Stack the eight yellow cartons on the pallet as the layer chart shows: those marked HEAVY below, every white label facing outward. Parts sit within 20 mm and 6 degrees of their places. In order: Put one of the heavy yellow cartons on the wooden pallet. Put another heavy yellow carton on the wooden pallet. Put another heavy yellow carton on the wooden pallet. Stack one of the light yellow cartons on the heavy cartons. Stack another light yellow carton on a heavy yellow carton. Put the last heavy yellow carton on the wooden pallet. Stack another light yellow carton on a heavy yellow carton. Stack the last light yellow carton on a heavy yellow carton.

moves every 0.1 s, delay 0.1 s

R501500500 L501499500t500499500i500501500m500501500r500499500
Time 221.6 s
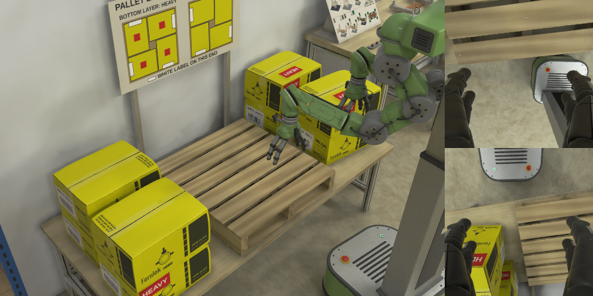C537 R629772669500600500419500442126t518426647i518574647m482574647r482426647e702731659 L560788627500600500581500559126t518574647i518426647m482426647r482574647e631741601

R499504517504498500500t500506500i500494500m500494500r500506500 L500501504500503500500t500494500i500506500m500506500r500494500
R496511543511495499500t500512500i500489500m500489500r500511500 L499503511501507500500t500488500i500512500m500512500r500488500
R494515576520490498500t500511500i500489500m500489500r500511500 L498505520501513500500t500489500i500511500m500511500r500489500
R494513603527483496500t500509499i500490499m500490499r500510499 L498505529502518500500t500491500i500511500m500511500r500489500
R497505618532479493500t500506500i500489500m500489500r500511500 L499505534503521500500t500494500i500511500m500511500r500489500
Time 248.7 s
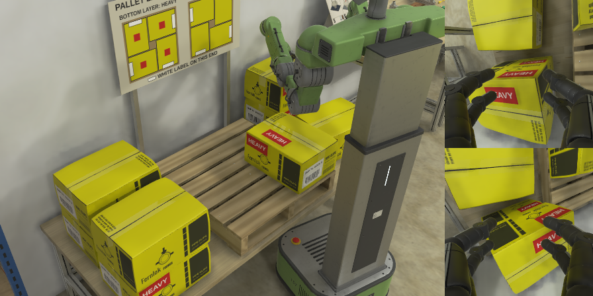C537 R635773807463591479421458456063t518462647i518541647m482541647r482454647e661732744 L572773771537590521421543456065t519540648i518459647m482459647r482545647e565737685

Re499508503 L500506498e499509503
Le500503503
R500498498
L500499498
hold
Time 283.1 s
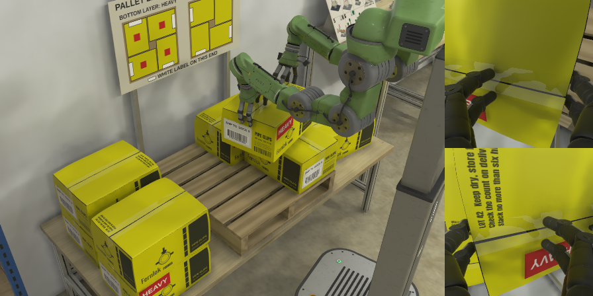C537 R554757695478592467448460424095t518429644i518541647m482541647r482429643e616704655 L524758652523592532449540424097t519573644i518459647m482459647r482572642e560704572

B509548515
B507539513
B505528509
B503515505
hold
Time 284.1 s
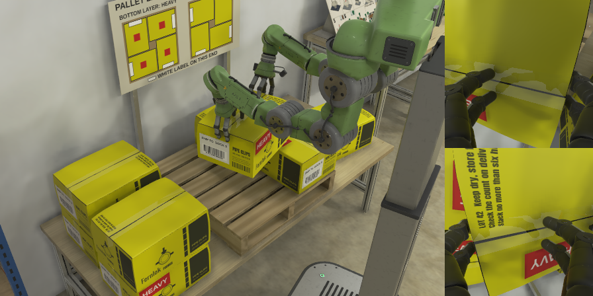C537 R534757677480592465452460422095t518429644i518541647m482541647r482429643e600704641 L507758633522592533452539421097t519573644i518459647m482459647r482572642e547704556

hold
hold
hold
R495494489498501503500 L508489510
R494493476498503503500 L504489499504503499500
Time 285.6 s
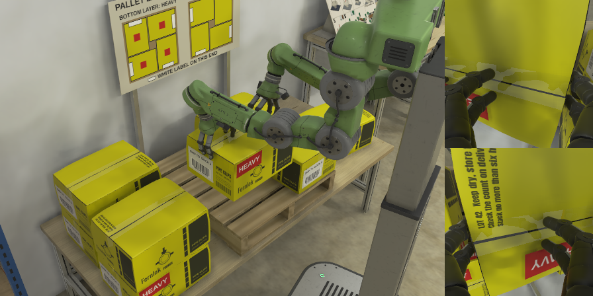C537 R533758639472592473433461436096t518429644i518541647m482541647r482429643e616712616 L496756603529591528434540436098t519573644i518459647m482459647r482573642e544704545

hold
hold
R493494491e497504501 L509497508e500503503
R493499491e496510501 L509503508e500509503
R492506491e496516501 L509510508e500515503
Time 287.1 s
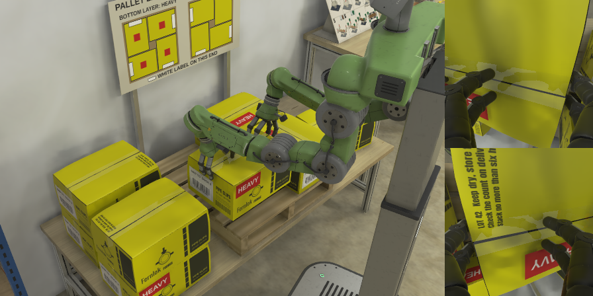C537 R533784639472592472434461436096t518429644i518541647m482541647r482429643e616739616 L496783603530592527434540436098t519573644i518459647m482459647r482573642e544730545

R491512492e497521501 L508515509e500521503
R492513492e497521501 L509516508e500522503
R492513492e497521501 L509516508e500522503
R492512492e497521501 L509516509e500521503
R492510492e496520501 L508513509e500519503
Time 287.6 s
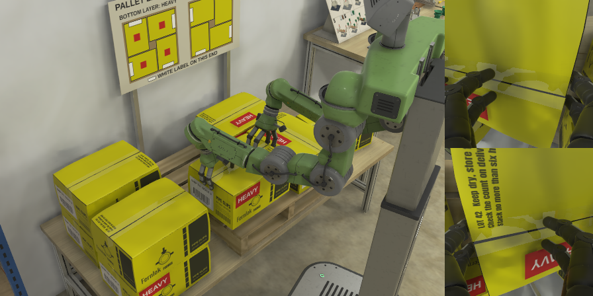C537 R533795639472592472434461436096t518429644i518541647m482541647r482429643e616750616 L496794603530592527434540436098t519573644i518459647m482459647r482573642e544742545

R492505492e496518501 L508509509e500517503
R491499492e496511501 L508502508e500511503
hold
R492491491
R492491491
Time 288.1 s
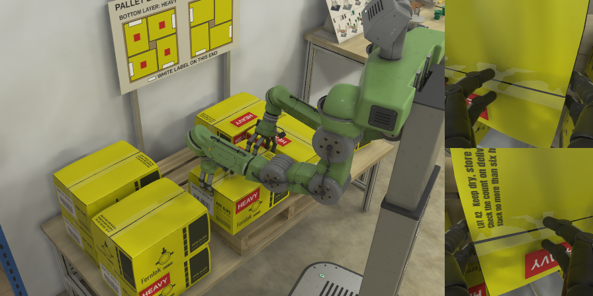C537 R533800639472592472434461436096t518429644i518541647m482541647r482429643e616755616 L496799603530591527434540436098t519573644i518459647m482459647r482573642e544747545

L508495509
hold
R491495494 L507498511
R491502497498501504500 L507505515503501499500
R491509498 L507512516
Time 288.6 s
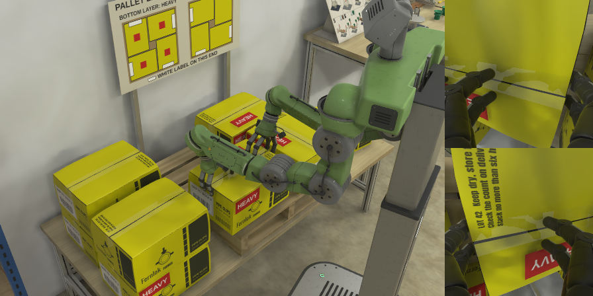C537 R533801639472592472434461436096t518429644i518541647m482541647r482429643e616756616 L496801603530592527434540436098t519573644i518459647m482459647r482573642e543747546

R491513496 L507517514
R491513494 L508517511
R492510492 L509513509
R491503492 L509506508
hold
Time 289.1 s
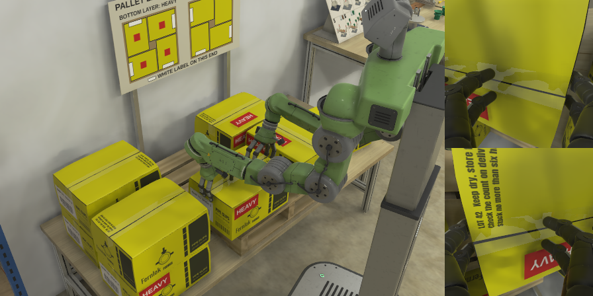C537 R533812641472592472434460437096t519429644i518541647m482541647r482428643e616759616 L495811605530591527433540437098t519573644i518459647m482459647r482573642e542751546

R491494493499501503500
hold
R491494493498501504500
R492493492
R492493492
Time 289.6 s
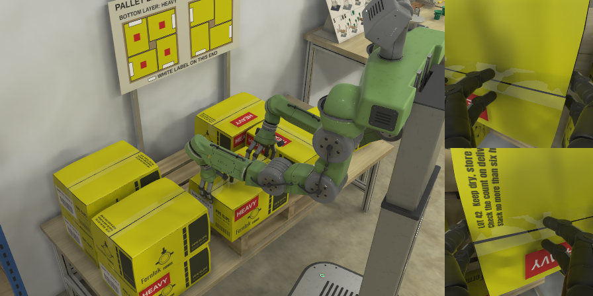C537 R533812641472592473433461437096t519429644i518541647m482541647r482429643e616759616 L496811605530592527433540437098t519573644i518459647m482459647r482573642e542751546

hold
R495495495 L505496506
R502499501 L498499500
R509503507 L492503493
R514506511 L488506488
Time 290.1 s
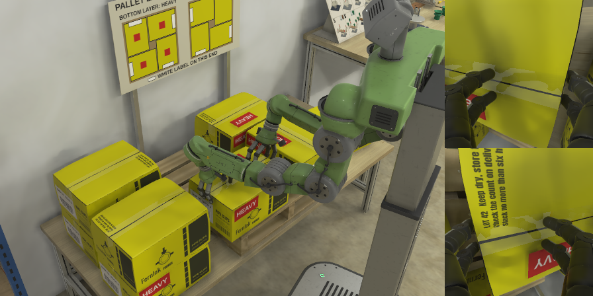C537 R536812643471592472434460437084t518441647i518541647m482541647r482441645e617759616 L493812603530591528434541438086t519562647i518459647m482459647r482562645e541751546

R515504513 L489506488t500480501
R514498512t500513500 L494504493
R511485509t500507500r500503500 L500502499r500495500
R506467504 L503502501
R502462501 L506503504
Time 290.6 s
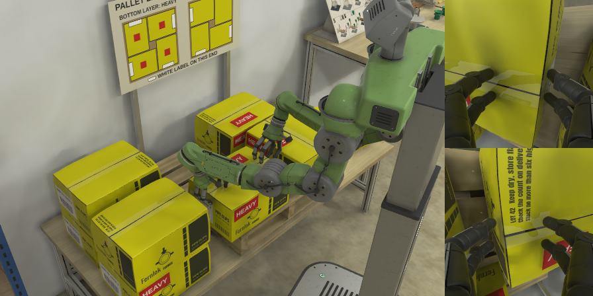C537 R541807648469591472434458438062t518462648i518541647m482541647r482455647e620758616 L490814600531591529434542438071t520545648i518458647m482458647r482546646e538751545

R500476499 L512503509i500502500m500502500
R499491498 L518503515r500498500
R498498498 L523504520t500493500
R499498499 L525504521
R500498499 L524504520
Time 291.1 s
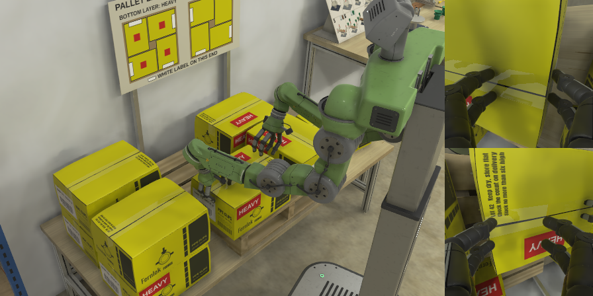C537 R540801647469591471434458438062t518463648i518541647m482541647r482455647e619756617 L495814605529591528433541438077t520553647i518459646m482459646r482553645e542752546

R500498499 L522505517i500500501m500499500
L518504513
R500499500 L512501508
R500499500 L502495499i500503500
R500492500 L495485493i500505499m500501500
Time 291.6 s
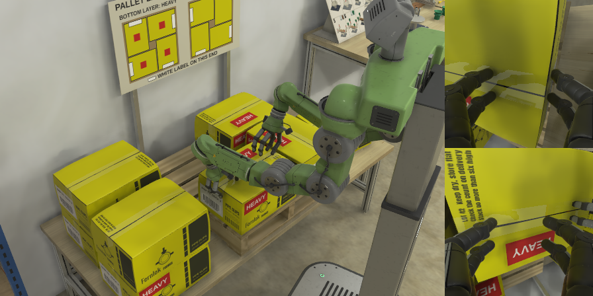C537 R540801647469591471434458438062t518463648i518541647m482541647r482455647e619755617 L500814610530591529434542438073t520548647i518458647m482458646r482549646e545752547

R501480500 L495472494i500503499
R499469499 L495465496i500500499
R494464498 L490461494i500498500
R486467497500499500500 L480463490
R478477496 L469468487
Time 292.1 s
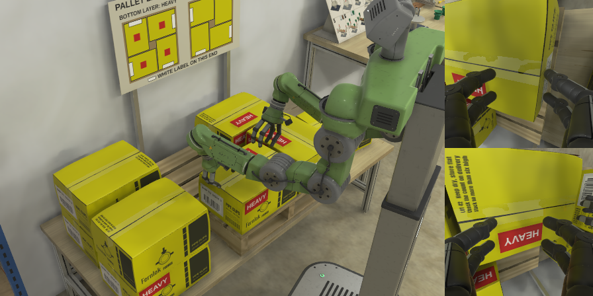C537 R537787646469591471434458438062t518463648i518541647m482541647r482455647e616749619 L495797606530591530434542438066t520541647i518460646m482459646r482545646e541745547

R473485495 L462475485499499499500
R471487495 L460476483
R471487495500499500500 L461477482
R472486495 L461476482
R473487495 L461476483500499501500
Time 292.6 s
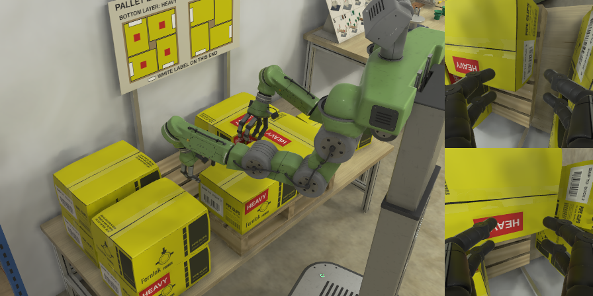C537 R522780644470591471435458437062t518463648i518541647m482541647r482455647e604744623 L474785598531590529435543437066t520541647i518459646m482459646r482545646e525732547

R473487495500500501500 L462476483
R475488496 L465478484
R478489497 L469481486
R484492498 L477486490
R493495498 L490492495
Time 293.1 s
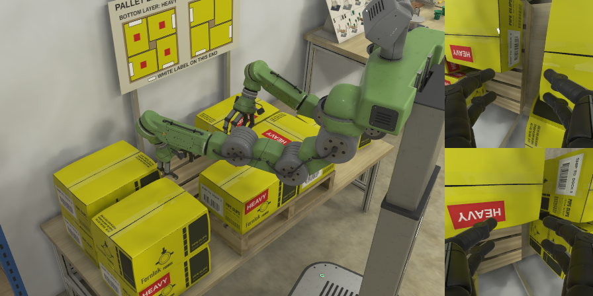C537 R509774642470591471435458437062t518463648i518541647m482541647r482455647e594739626 L457775590531590530435543437066t520541647i518459646m482459646r482545646e511719546

hold
R502499500
hold
L501499500
hold
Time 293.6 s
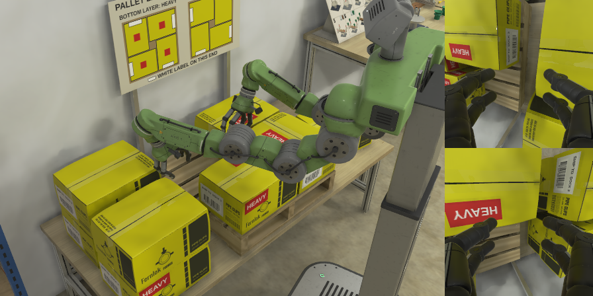C537 R509774642470591471435458437062t518463648i518541647m482541647r482455647e594739626 L456774590530591529435542437066t520541647i518459646m482459646r482545646e511719546

R501500500
hold
R502500500
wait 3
B503502500
R501499500 B509506500
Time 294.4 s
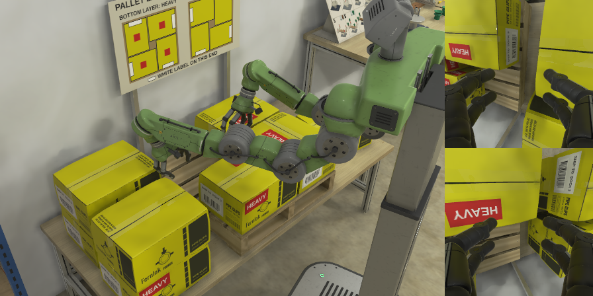C537 R509775642470591471435458437062t518463648i518541647m482541647r482455647e594739626 L456774590530591529435542437066t520541647i518459646m482459646r482545646e510719546

B517512500
B524516500
B531521500
B537525500
B543528499
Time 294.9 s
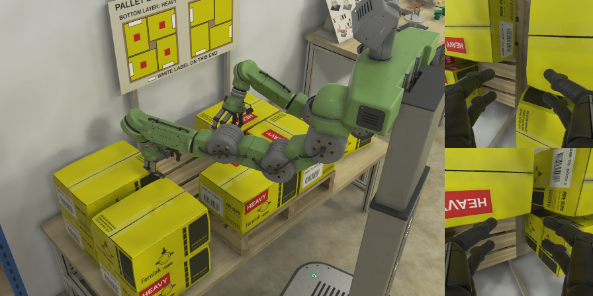C537 R495774641469591471435458437062t518463648i518541647m482541647r482455647e577739625 L443774590530591529435542436066t520541647i518459646m482459646r482545646e494719546

B547531499
B551534499
B553536500
B554536500
B555537499
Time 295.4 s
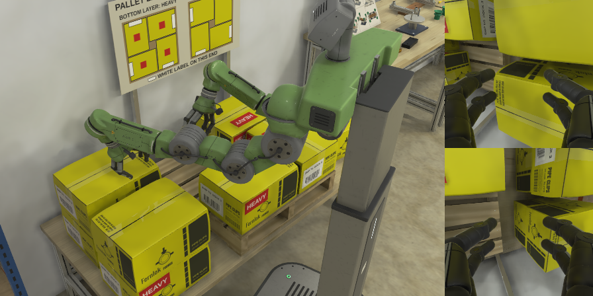C537 R465774640469591471435458437062t518463648i518541647m482541647r482455647e546739624 L412774589530591529435542437066t520541647i518459646m482459646r482545646e463719545

B555536499
B554535499
B551534500
B548532499
B543529500
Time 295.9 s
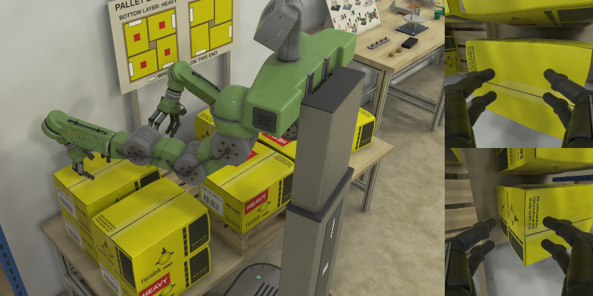C537 R432775640469591471435458437062t518463648i518541647m482541647r482455647e514739623 L379775588530591529435542437066t520541647i518459646m482459646r482545646e430719544

B538525500
B531521500
B525516499
B518512499
B510507500
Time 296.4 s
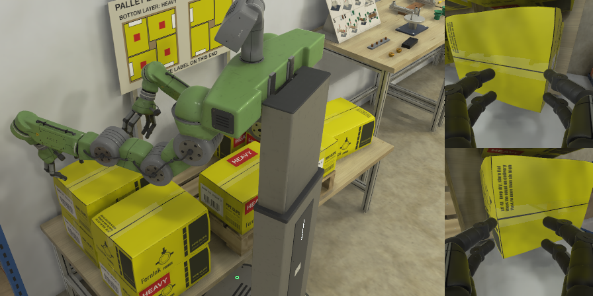C537 R411774639469591471435458437062t518463648i518541647m482541647r482455647e496739623 L358775588531591529435542437066t520541647i518459646m482459646r482545646e412719544

hold
hold
hold
hold
hold
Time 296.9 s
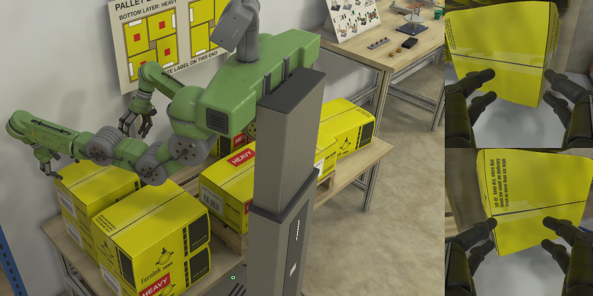C537 R410774639469591471435458437062t518463648i518541647m482541647r482455647e495739623 L357774587530591529435542437066t520541647i518459646m482459646r482545646e411719543

hold
hold
hold
hold
hold
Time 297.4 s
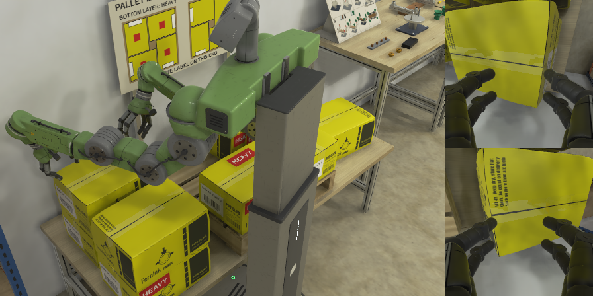C537 R410774639469591471435458437062t518463648i518541647m482541647r482455647e495739623 L357774588530591529435542437066t520541647i518459646m482459646r482545646e411719543

R503512500 L504512500
R504526500 L505525500
R504535500500499500500 L506535500
R503536500 L505535499
R503534500 L504534499
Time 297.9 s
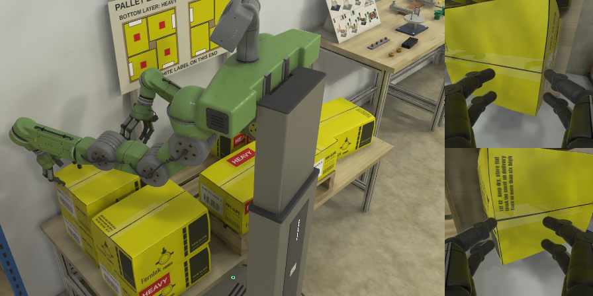C537 R411785639470591471435458437062t518463648i518541647m482541647r482455647e497745622 L358785588531591529435542437066t520541647i518459646m482459646r482545646e412727543

R503531499 L502530499
R502525499 L502525499
R500520498 L503519500
R495512494 L508511506
R488505487 L514505513
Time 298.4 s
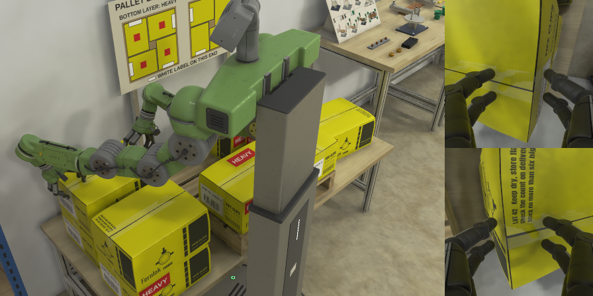C537 R411799639470591470435458437062t518463648i518541647m482541647r482455647e498750621 L359799588531591529435542437066t520541647i518459646m482459646r482545646e413733544

R483498483 L519498517
R481495480 L522495519
R485496484 L518497516t500490500
R490498488
Lt500480502
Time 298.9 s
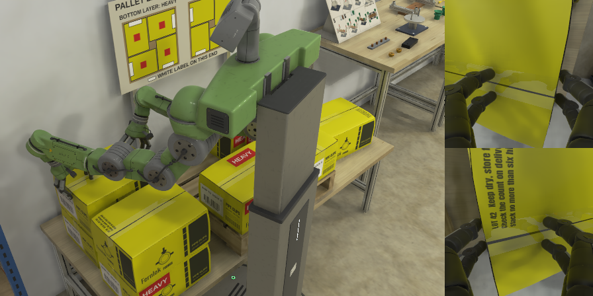C537 R405799634472592473434461436082t518442646i518541647m482541647r482442645e493749620 L364798593529592527434540436086t520562645i518459646m482459646r482563644e418735546

hold
R494498492 L509500508
R494494492 L508496507
R494488492 L508490507
R495480493 L507482507
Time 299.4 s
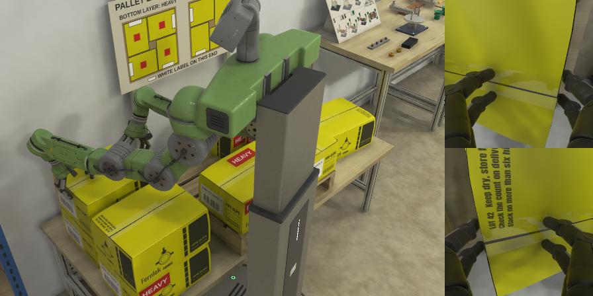C537 R405798633473592473434462435084t518440646i518541647m482541647r482440645e493748620 L365797593529592527434540436088t520564645i518459646m482459646r482564644e418735545

R495474493 L507477507
R495478493 L508482506
hold
hold
hold
